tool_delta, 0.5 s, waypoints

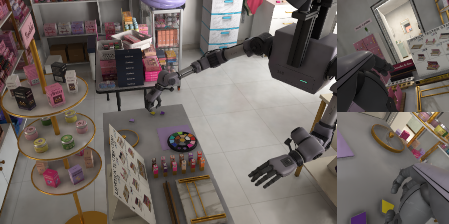R -90 1065 1515, 0 100 0, -79 0 -62, 18, tips 15 24 108, 23 69 110, 5 43 74, -11 40 66, -27 38 59. L 367 880 790, -55 84 -3, 73 49 47, 96, tips 15 12 123, 26 -105 124, 5 -106 125, -16 -106 122, -40 -102 103. Base. Camera 1102, 0 58 81, 100 0 0

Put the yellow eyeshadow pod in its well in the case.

R478496513499500504501t500500500i500500500m500500500r500500500l500500500 L500500500 B500500500
